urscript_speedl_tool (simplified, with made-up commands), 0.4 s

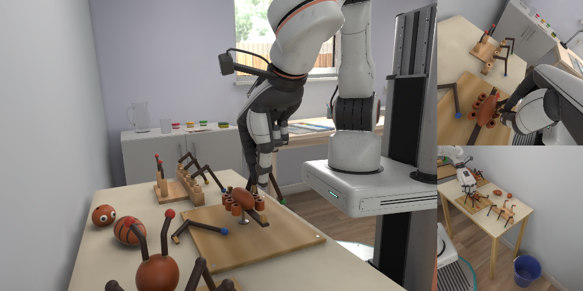R 73 175 510, 2 100 -4, -26 4 97, 0, tips 22 53 177, 23 79 178, 9 64 89, -14 61 80, -31 59 73. Base. Camera 992, -1 21 98, 100 5 0

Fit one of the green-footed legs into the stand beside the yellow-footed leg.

speedl(in_tool([-0.001, -0.001, 0.011, 0.01, -0.08, 0.06]), a=5)
rq_move(255)
set_thumb([0.000, 0.000, 0.000])
set_index([0.000, 0.000, 0.000])
set_middle([0.000, 0.000, 0.000])
set_ring([0.000, 0.000, 0.000])
set_little([0.000, 0.000, 0.000])
set_base([0.000, 0.000, 0.000])
